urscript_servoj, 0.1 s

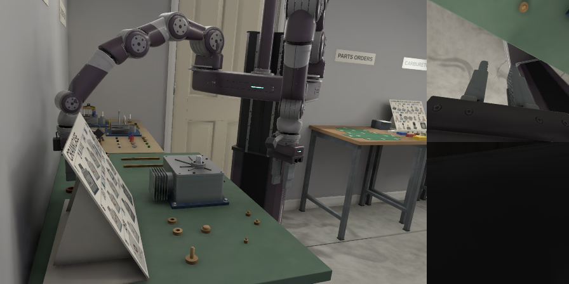R joints 21 79 25 37 0 40 15, 529 -366 60, -1 1 -100, -58 -81 0, 57. L joints 9 24 75 95 0 -14 148, 245 218 101, 0 0 -100, -39 -92 0, 32. Torso joints 907. Base. Camera 1172 485 426, -85 -47 -23, -50 86 8
servoj([0.3611, 1.3743, 0.4305, 0.6425, 0.0020, 0.7060, 0.2606]) # right
rq_move(100) # right
servoj([0.1603, 0.4193, 1.3092, 1.6528, 0.0003, -0.2399, 2.5790]) # left
rq_move(167) # left
set_torso([0.907])
set_base([0.000, 0.000, 0.0000])

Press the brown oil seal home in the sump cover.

servoj([0.3589, 1.4343, 0.4101, 0.6053, 0.0007, 0.6941, 0.2637]) # right
servoj([0.1603, 0.4201, 1.3095, 1.6522, 0.0016, -0.2400, 2.5778]) # left
set_base([0.000, 0.000, 0.0001])
